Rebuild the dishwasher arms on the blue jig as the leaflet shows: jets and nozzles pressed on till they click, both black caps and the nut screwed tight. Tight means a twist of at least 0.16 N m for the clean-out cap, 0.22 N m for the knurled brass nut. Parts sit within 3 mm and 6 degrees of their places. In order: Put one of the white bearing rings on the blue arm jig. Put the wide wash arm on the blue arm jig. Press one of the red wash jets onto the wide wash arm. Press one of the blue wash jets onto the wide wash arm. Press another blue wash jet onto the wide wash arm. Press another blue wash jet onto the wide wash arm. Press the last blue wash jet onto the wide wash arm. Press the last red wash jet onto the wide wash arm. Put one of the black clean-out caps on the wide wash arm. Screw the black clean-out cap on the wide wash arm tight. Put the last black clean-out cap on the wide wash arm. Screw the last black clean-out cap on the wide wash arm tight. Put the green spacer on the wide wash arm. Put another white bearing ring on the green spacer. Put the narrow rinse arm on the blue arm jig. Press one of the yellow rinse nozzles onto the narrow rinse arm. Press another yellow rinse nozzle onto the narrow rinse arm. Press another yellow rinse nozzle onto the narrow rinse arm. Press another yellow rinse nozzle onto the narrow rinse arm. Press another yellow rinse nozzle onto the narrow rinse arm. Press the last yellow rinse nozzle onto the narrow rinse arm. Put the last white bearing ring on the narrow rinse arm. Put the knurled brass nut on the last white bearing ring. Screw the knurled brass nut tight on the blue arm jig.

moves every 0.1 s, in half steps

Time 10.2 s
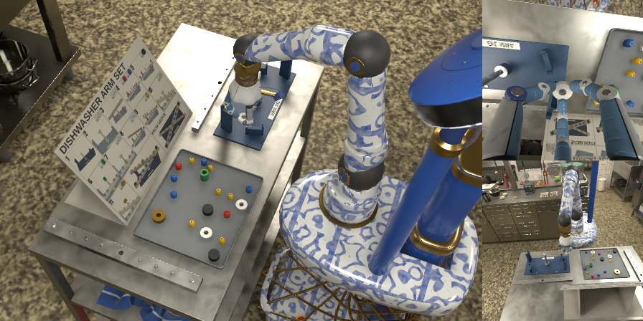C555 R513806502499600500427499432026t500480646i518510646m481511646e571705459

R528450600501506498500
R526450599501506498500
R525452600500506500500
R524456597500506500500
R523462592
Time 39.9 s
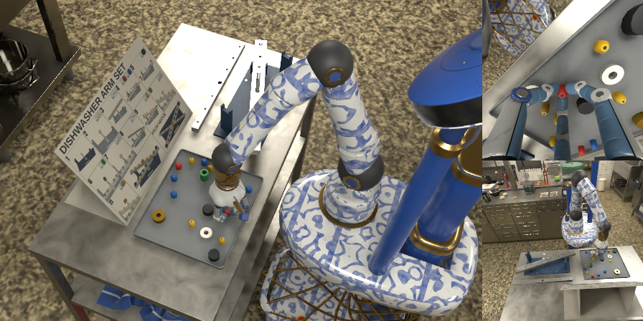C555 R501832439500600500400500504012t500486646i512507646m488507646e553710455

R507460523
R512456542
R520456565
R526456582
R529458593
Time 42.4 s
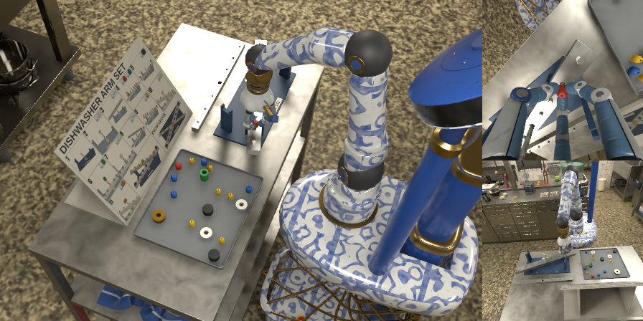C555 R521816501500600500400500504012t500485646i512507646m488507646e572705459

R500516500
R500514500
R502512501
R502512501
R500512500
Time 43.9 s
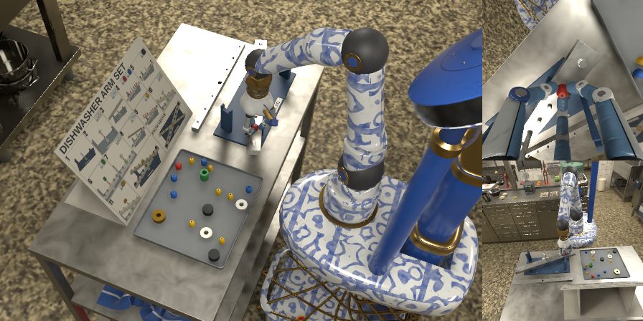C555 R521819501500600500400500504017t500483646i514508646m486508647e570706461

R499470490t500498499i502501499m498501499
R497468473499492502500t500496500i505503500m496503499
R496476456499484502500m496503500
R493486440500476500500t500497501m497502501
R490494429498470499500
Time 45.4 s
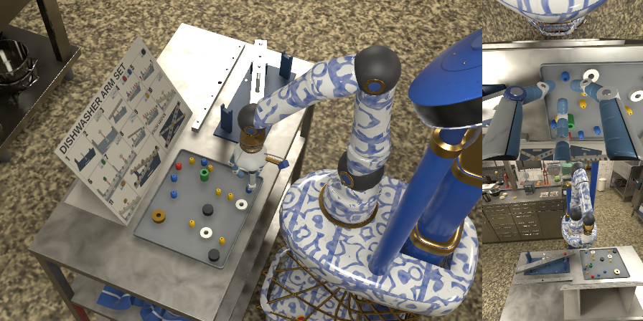C555 R516823459500600500420500441028t500478646i519511647m481511647e574704446

R499520495
hold
hold
R503512499
R504524498
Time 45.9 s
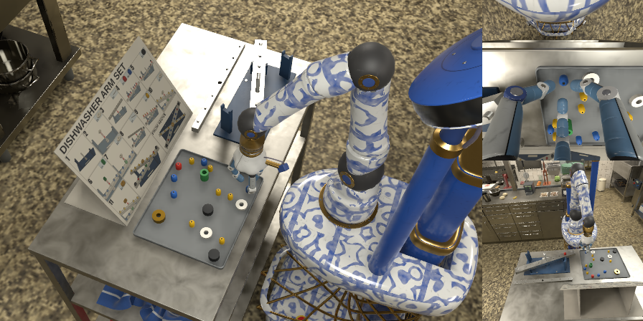C555 R516826458500600499420500439028t500478646i519511647m481511647e571704449

R505530496
R502530497t500502500i497498500m503499500e478506529
R501524498t500505500i495497500m504498500e481506528
R500518500i495497500m504497500
R500510500t500505500i495497500m504497500
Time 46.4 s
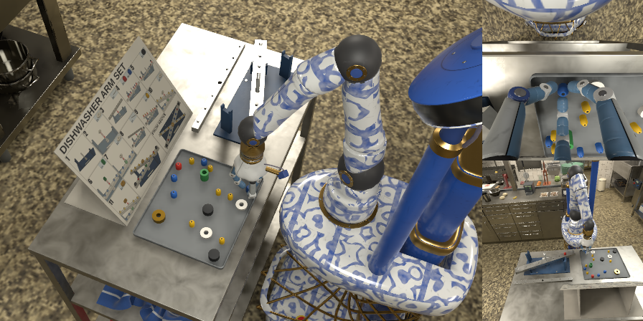C555 R516833458500600499421500439019t500483646i515508647m485509647e566706455

R500504500t500505500i495497500m505497500
Rt500505500i495497500m505498500
Rt500503498i494497497m505498497
Rt500508495i487493492m513493492
Rt500514492i480489486m519489487
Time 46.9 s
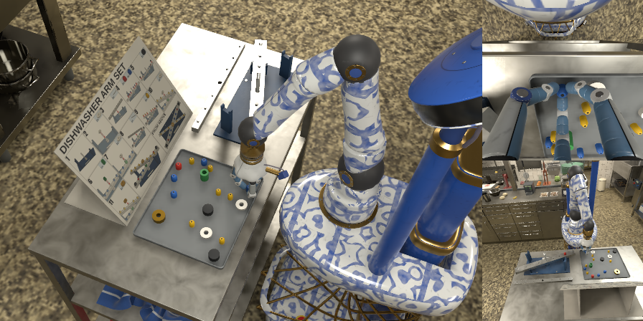C555 R516833458500600500421500439013t500485646i512507647m487507646e565706456

Rt500515492i480489486m520489487
hold
R500488500i481489488
R499470502
R501452505502502501500
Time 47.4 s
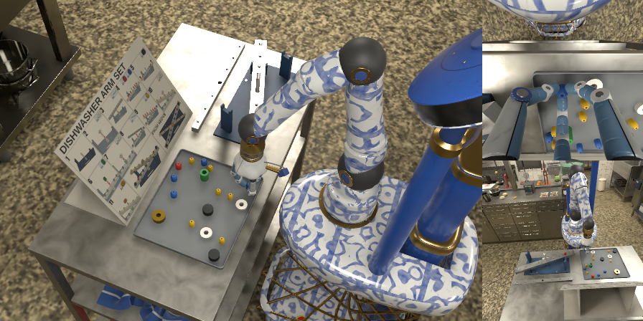C555 R516829458500600500420500440012t500486646i512507646m487507646e568705453

R500442512500510500500
R501442522500516500500
R502448532500518500500
R503452543500518500500
R505458554499522497500
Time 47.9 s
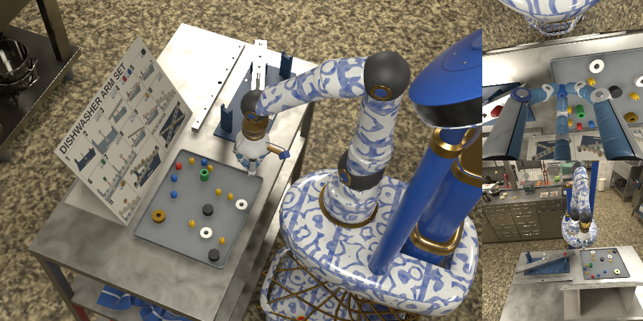C555 R517815466499600500412499452012t500486646i512507646m487507646e577703442

R507464564501526498500
R506472573501526498500
R508478581500530500500
R508484590500532500500
R509486596503534499500
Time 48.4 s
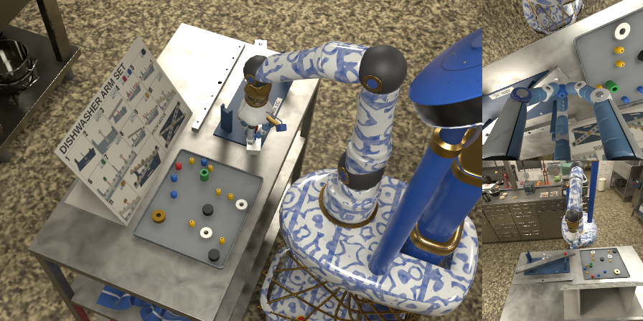C555 R519808487500600499403499477012t500486646i512507646m487507646e577703446

R510488598503534499500
R510494598500532500500
R509498596500530500500
R508504581503524499500
R505510554503514499500
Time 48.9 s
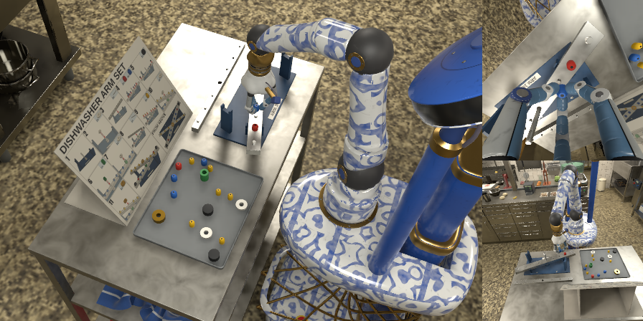C555 R522808510500600499400500503012t500486646i512507646m487507646e573705460

R503512527
R498508511502502501500
R499502502
hold
hold
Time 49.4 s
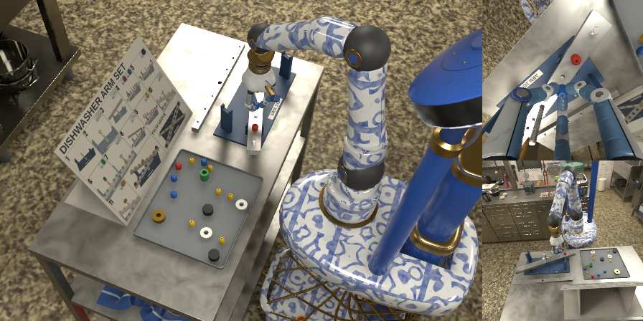C555 R522809513500600500400500504012t500486646i512507646m487507646e572706463

R500508496
R501516494
R503524495
R501526498i482488488m519489488
R500524500
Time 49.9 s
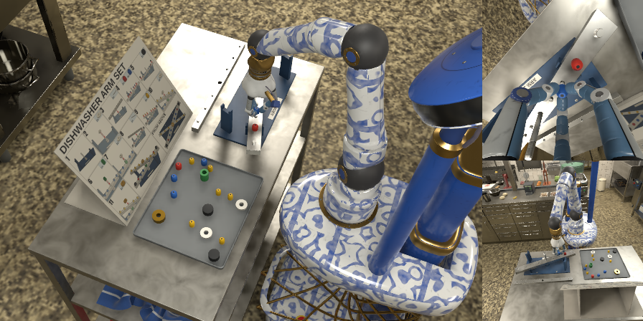C555 R522814512500600500400500504012t500486646i512506646m487507646e571707464

R500522500
R501516498
R501514498
R500512500
R500512500
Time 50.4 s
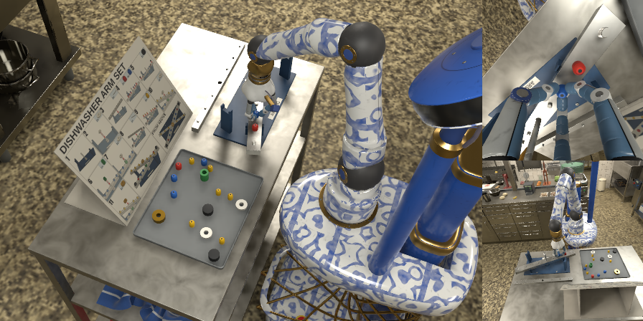C555 R522818512499600500400499504012t500486646i512506646m487506646e570707467

R500514500
R500510500
R501508498
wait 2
R501504498t500508497i491494495m510494495
R501502498t500499500i499500500m501500500
R501500498i501500500m499500500
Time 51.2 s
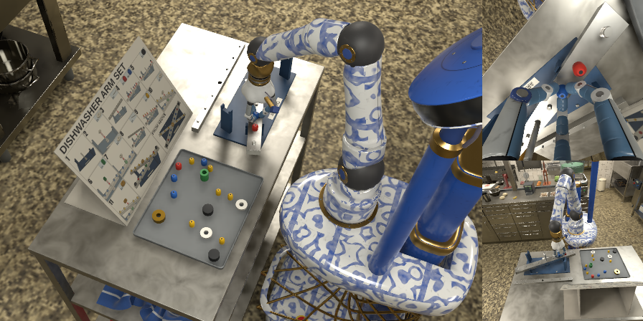C555 R522819512499600500400499504015t500485646i512507647m486507646e569708467

R501494498t500498500i501500500m499500500
R499478497t500498500i502500500m499501500
R498458496t500498499i502501499m499501499
R492450486t500496500i505504500m497502499
R485456475m497502500
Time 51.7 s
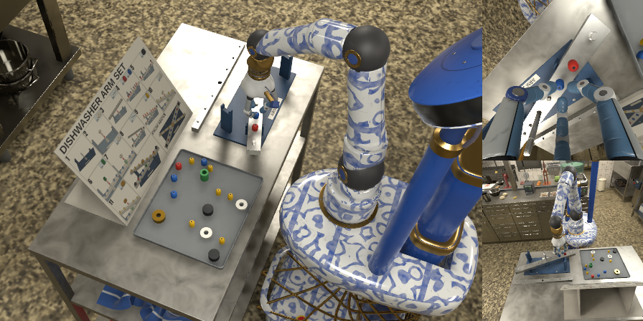C555 R521811510499600500400499504022t500481646i516509646m483509646e571706463

R475468460500498500500t500497501
R467480446i502501500
R459494432498498499500m499501500
R451506421498496499500t500499500
R445516412
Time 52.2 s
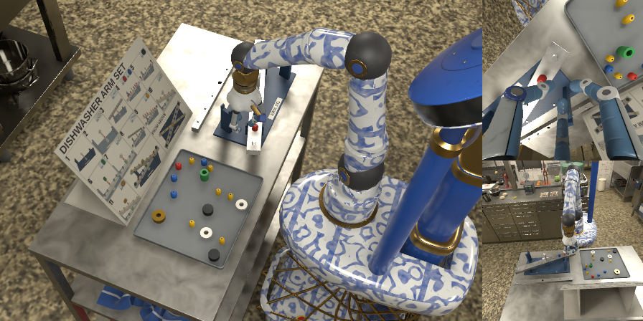C555 R510809493500600500400500502027t500478646i519511646m481511646e571705456

R438522408500496500500
R432522414e467510520
R426522420499496502500
R422522424499496502500
R413522426499496502500
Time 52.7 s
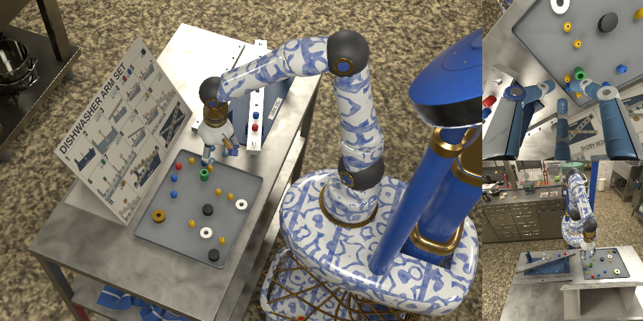C555 R491814471500600501400500499028t500478646i519511646m481511646e561708461

R409524433497496501500
R410524440
R410526445499498502500
R415528448501496503500
R435530460
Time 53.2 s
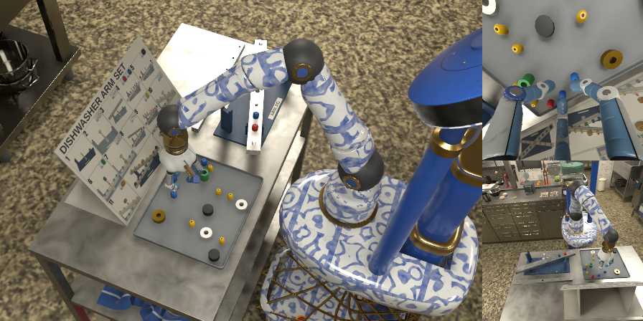C555 R468821455501600500400501496028t500478646i519511646m481511646e539718465

R459530476
R482518492
hold
hold
hold
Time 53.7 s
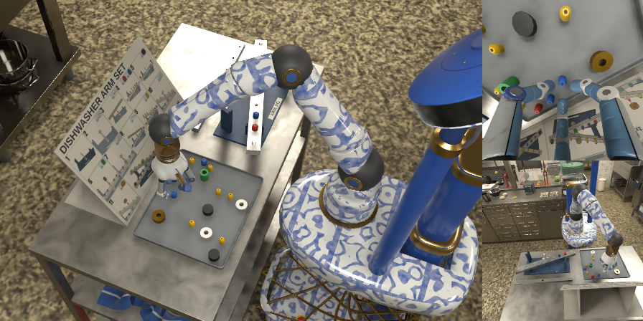C555 R464825453500600500400500496028t500478646i519511646m481511646e534722464

R501510503
R501522503
R501530503
R502530501t500502500i498499500m502499500
R502526501t500504500i496498500m504498500
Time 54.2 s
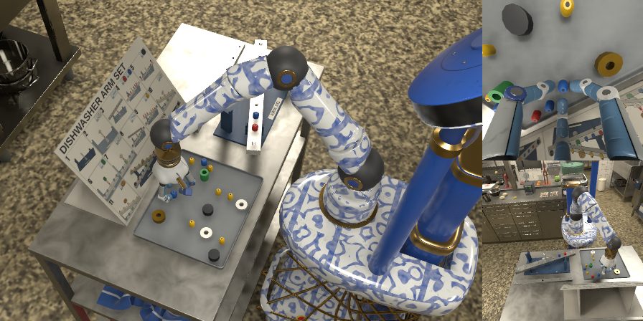C555 R464830454500600500400500496027t500478646i519511646m481511646e532724465

R500520500t500504500
Rt500504500i496498500m504498500
Rt500504500i496498500m504498500
R500500500t500504500i496498500m504498500
Rt500499500i500499500m504498500
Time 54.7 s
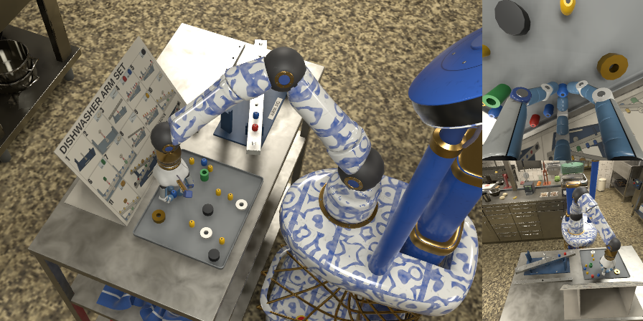C555 R464833454500600500400500496016t500484647i514508647m487508647e531725465

Rt500501499i498498499m501499499
Rt500507497i491494495m508495496
Rt500513494i484491491m513493492
Rm513493492
R502488501
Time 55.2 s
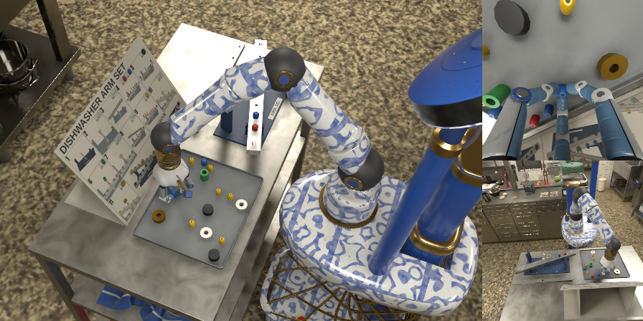C555 R464833454500600500400500496013t500485646i512508646m488507646e530725465

R502468501
R509454505
R516448512
R526450522
R537454531i485491491m513493492
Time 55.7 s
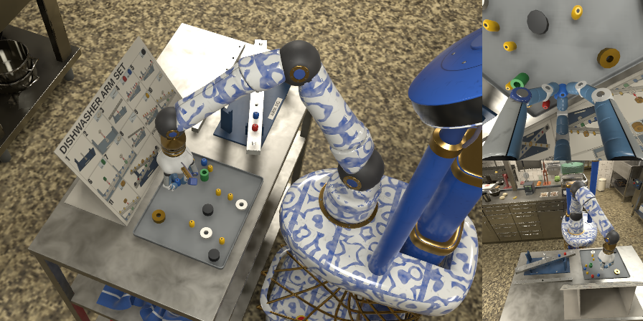C555 R468822456499600500400499496013t500485646i512508646m488507646e538719465

R552460542498502499500t500513494i483489490m515492491
R563464551t500515493i481488488m517491490
R572468559501502498500t500515492i481488487m518490489
R578474564501504498500
R579478567
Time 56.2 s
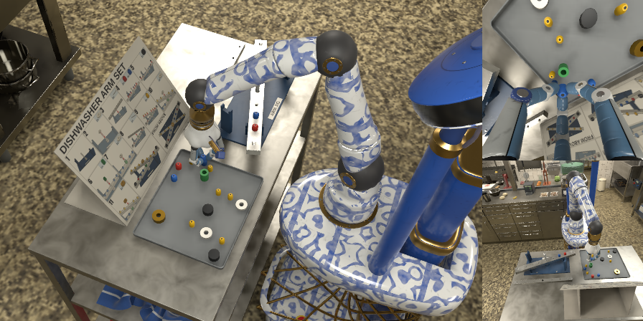C555 R487812472499600500400499498012t500486646i512508646m488506645e555710463

R576480572
R571480576499502497500
R569480580
R564480581501504498500
R559480585
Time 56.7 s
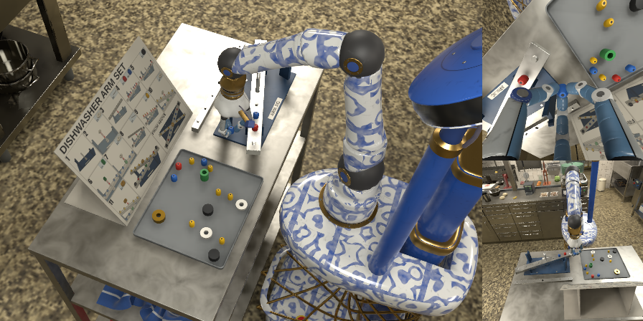C555 R505807492499600500400499500012t500486646i512508646m488506645e568706459

R554480590
R550480592501502498500
R547484590
R545490589501502498500e510506534
R540498582
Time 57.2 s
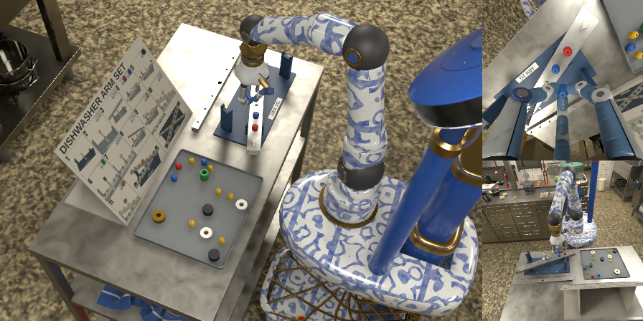C555 R518803516500600500400500502012t500486646i512508646m488506645e571706464

R535510567500502500500t500513493i483488489m516492490
R522520545t500515492i481487487m518491489
R512530523t500510495i487491492m513494493
R504526509
R501514503
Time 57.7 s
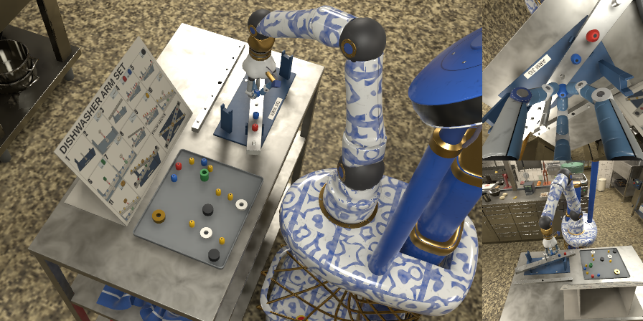C555 R523809524500600499400500502013t500485646i512507646m488507646e571709471

R500502500
hold
hold
R501508498
R502518497497500498500
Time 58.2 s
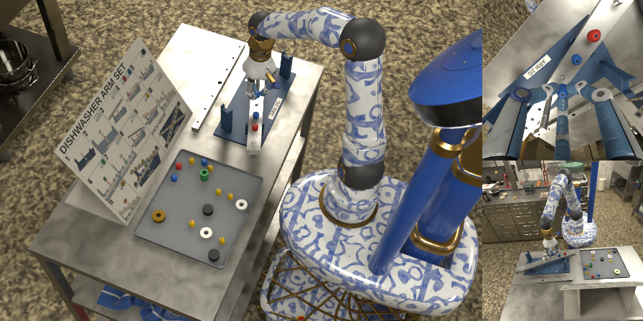C555 R523810524500600499400500502013t500485646i513507646m488507646e571709471

R502526497
R501528498
R501524498
R501520498
R500516500
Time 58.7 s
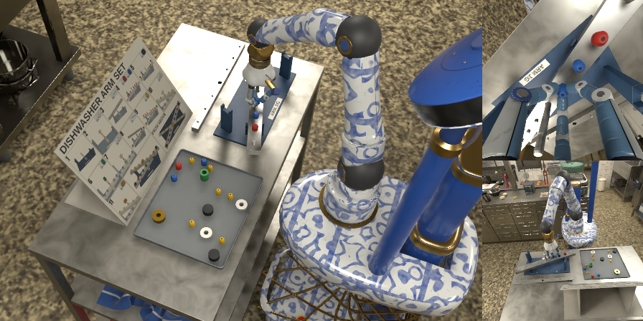C555 R523817523501600498400501502013t500485646i513507646m488507646e570710475

R500514500
R500512500
R500512500
R500512500
R500510500
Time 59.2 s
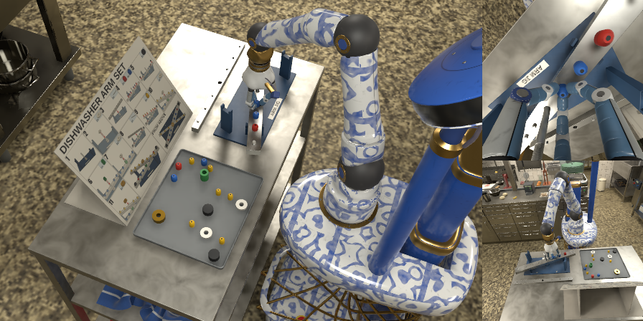C555 R523819523501600498400501502012t500486646i513507646m488507645e569711476

Rt500512494i484489490m514493492
Rt500514493i483488489m516492491
Rt500515492i481487487m518491489
hold
Rt500511494i485490491m513493492
Rt500504499i495497498m505498498
R500502500t500499500i501500500m499500500
R500500500t500499500i501501500m499501500
R501496498t500498500i501501500m499501500
R499478497t500498500i502501500m498501500
R499460495t500495500i504502500m496502500
R494452483500502500500m495503500
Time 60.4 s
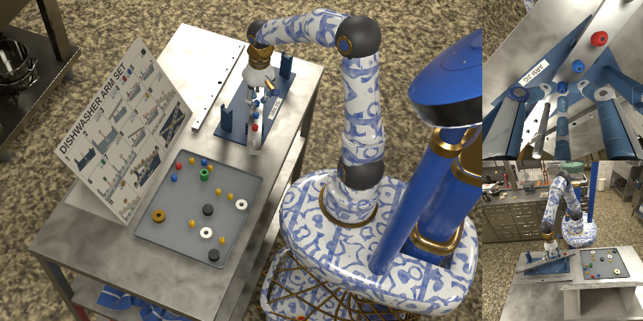C555 R523815523501600498400501502020t500482646i516509646m485509646e570710474

R490456469500504500500m496502501
R485466454500504500500i502501500
R480480440500504500500
R475494420500506500500
R469504406500508500500t500499500
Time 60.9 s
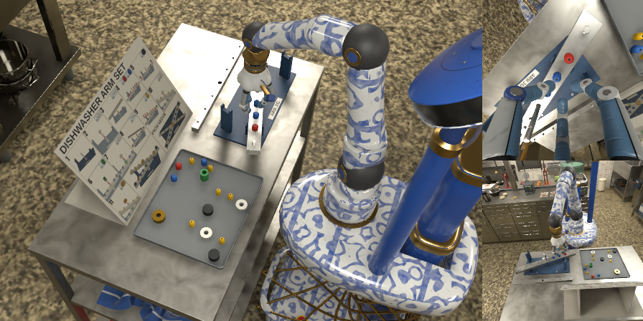C555 R518808509500600499400500507027t500479646i519511646m481511646e571706463

R466510404498510499500
R462516411498510499500
R455518418500508500500
R448518426500508500500
R440518432499508502500
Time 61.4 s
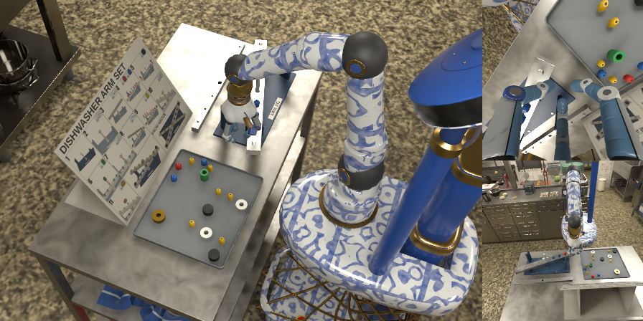C555 R507812486501600500401501515028t500478646i519511646m481511647e569706458

R430518441499508502500
R424518451499508502500
R419518460499508502500e443524538
R406520466501508503500
R397522470501510503500
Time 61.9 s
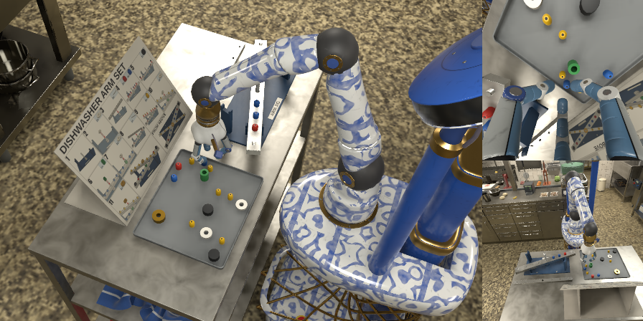C555 R486817474501600500403501522028t500478646i519511646m481511647e554711466

R394524471502508501500
R400526474502508501500
R425530482
R452530491501502503500
R479518497
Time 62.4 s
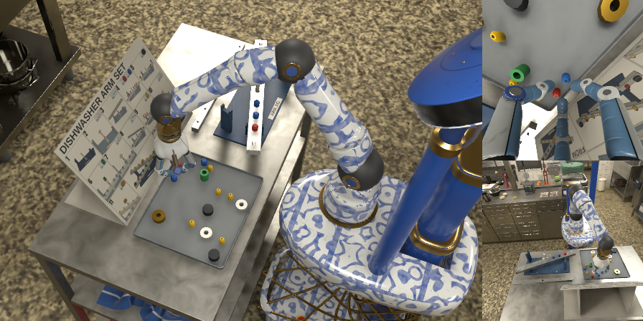C555 R464824468501600500404501528028t500478646i519511646m481511647e535723469

hold
hold
hold
R501510498
R504522498
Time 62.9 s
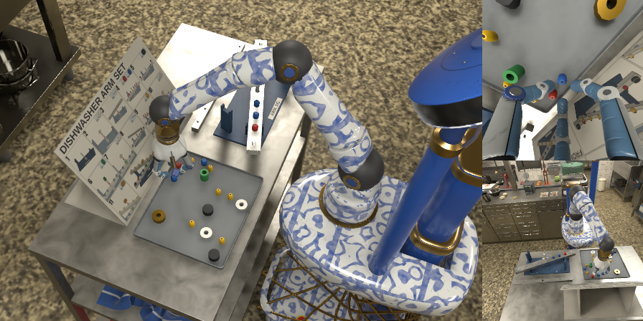C555 R464825468500600501404500528028t500478646i519511646m481511647e534723469

R504530498
R501530498t500502500i498499500m502499500
R501524498t500504500i496498500m504498500
R501518498m504498500
R500510500t500504500i496497500m504498500
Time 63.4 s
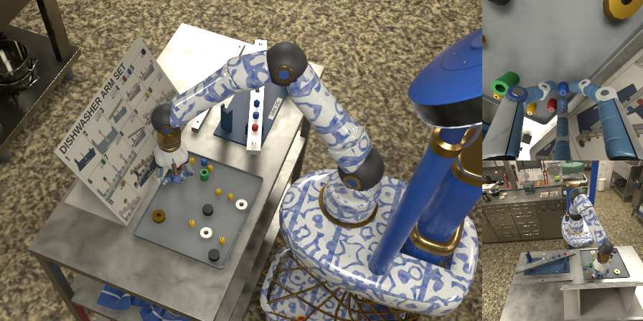C555 R464832467500600501404500528022t500481646i516510646m484509647e532725469

R500504500t500504500i496497500m504498500
Rt500504500i496497500m504498500
Rt500504500i499500500m504497500
Rt500502499i496498498m504498498
Rt500508496i488493493m511493493
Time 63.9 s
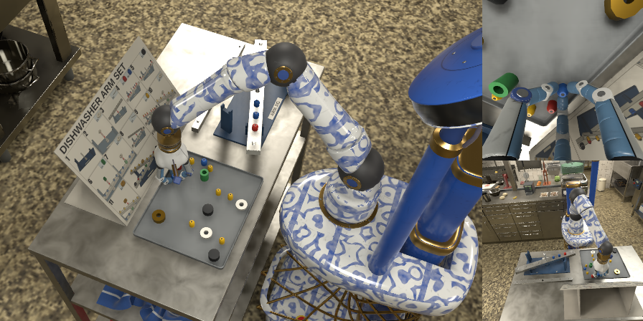C555 R464833467500600501404500528015t500484647i514508647m487507647e531726469

R499498502t500511494i484490491m514492491
R501482505i486491492
R503464515
R509454536
R512454558
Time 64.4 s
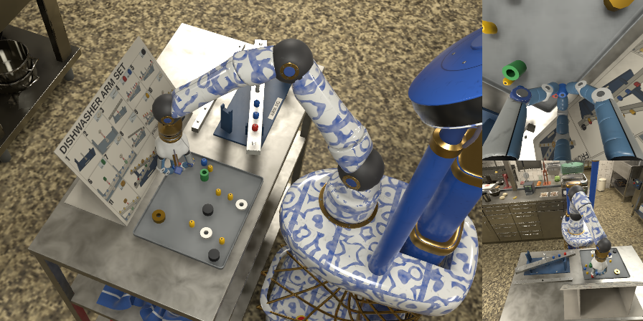C555 R465826472500600501404500528013t500485646i513507646m489507646e535723470

R517456582
R519460594e533494535
R523464604
R524468609t500512494i484491491m515491491
R529470605t500513493i483490489m516490489
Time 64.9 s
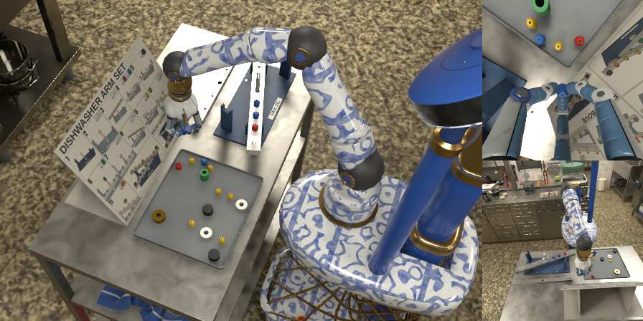C555 R471816498500600500404500528012t500485646i512507646m489507646e543722478

R534470601t500515492i481488488m518489488
R539470595t500512494i484490490m515491490
R545472589500500500500t500511495i486491492m513492492
R553472584
R562470580t500510495i487492492m512493493
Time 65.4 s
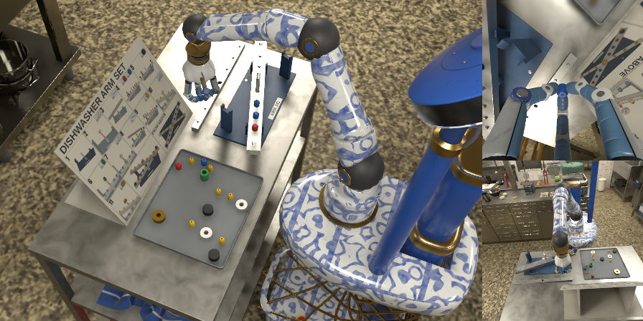C555 R482809520500600500404500528012t500485646i513507646m489507646e550721485

R569470575
R575470569
R581472564
R587472560
R591476558e548490505
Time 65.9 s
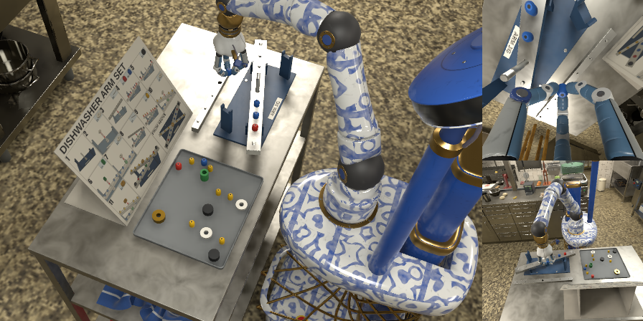C555 R505800540499600500404499528013t500485646i513507646m489507646e562718486

R590482555
R580494549
R569506540
R552522530
R537534524
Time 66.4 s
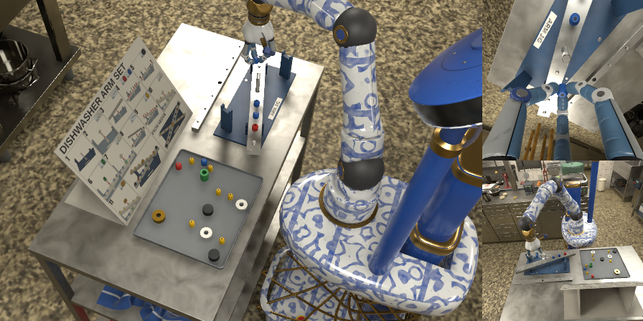C555 R523802550500600500404500528013t500485646i513507646m489507646e570717488

R520542514
R509542505
R503526499500502500500
hold
hold
R500500500
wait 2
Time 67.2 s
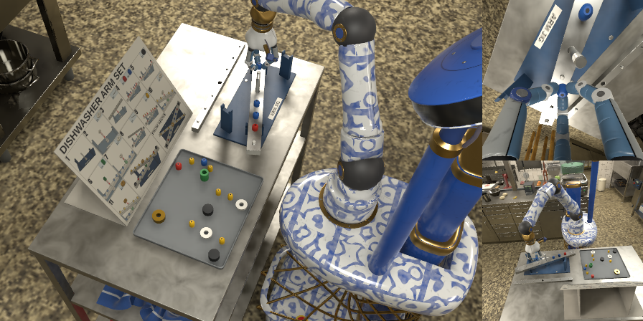C555 R525809551500600500404500529013t500485646i513507646m489507646e571718491

R501508498
R502518497
R502526497i488491492
R501528498
R500526500
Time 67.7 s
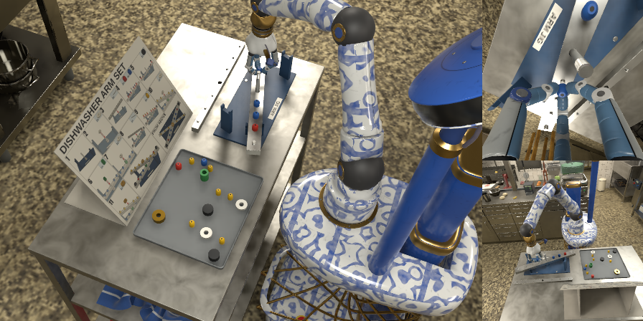C555 R525814551500600500404500529013t500485646i513507646m489507646e570719492

R500520500
R500516500
R500514500
R500512500
R500512500
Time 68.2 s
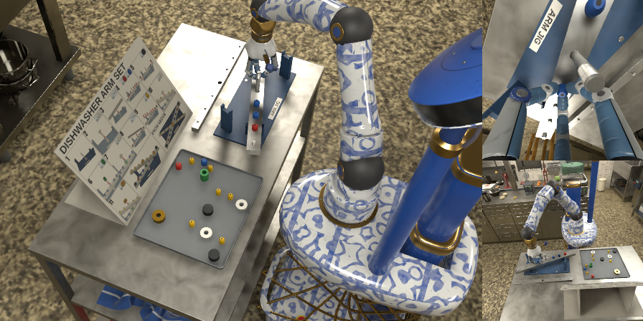C555 R525818551500600500404500529013t500485646i513507646m489507646e570721493

R500512500
R500510500
R500508500t500513493i485491491m513491492
R500508500t500514493i483490490m514490491
Rt500515492i481489489m516489490
hold
Rt500511494i486491492m513492492
R500504500t500504498i495497498m504497498
R500502500t500499500i501500500m499500500
R500500500t500499500i501501500m499501500
